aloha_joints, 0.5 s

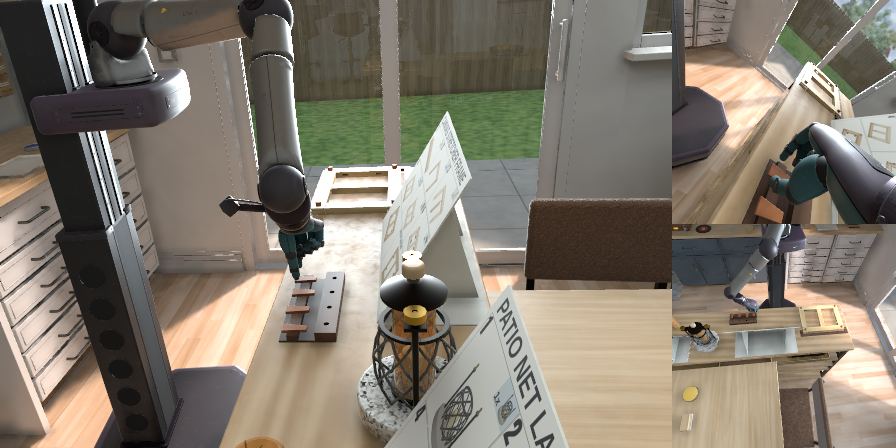R joints 22 88 -43 72 -104 -83 8, 407 -267 44, 0 0 -100, 9 100 0, 13, tips 15 27 124, 15 67 125, 6 43 75, -10 40 66, -21 39 59. Torso joints 917. Base. Camera 518 -1178 552, -3 91 -42, 100 0 -7
[0.376, 1.540, -0.746, 1.254, -1.820, -1.450, 0.137, 0.14, 0.015, 0.027, 0.124, 0.015, 0.067, 0.125, 0.006, 0.043, 0.075, -0.010, 0.040, 0.066, -0.021, 0.039, 0.059, 0.917, 0.000, 0.000, 0.000]

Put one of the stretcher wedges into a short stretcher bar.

[0.383, 1.566, -0.738, 1.239, -1.805, -1.428, 0.138, 0.14, 0.015, 0.026, 0.124, 0.015, 0.067, 0.125, 0.006, 0.043, 0.075, -0.010, 0.040, 0.066, -0.021, 0.039, 0.059, 0.917, 0.000, 0.000, 0.000]
